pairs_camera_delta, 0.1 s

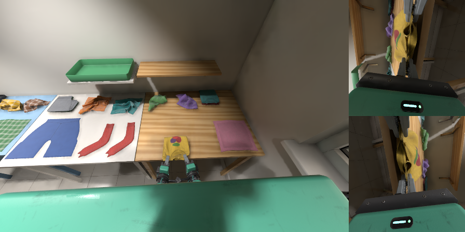R 70 269 760, -24 -50 83, -8 -85 -53, 5. L -42 275 754, 15 -52 84, -6 84 53, 6. Base. Head -3 52. Camera 792, 0 -62 -78

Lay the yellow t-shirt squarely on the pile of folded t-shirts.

R: position x=-1 y=-23 z=-7 rotation rx=-0.8 ry=+0.0 rz=+0.0 grip=-3 | L: position x=-1 y=-24 z=-7 rotation rx=+0.7 ry=+0.0 rz=+0.0 grip=-3 | base forward=+0 left=+0 turn_left=+0.0
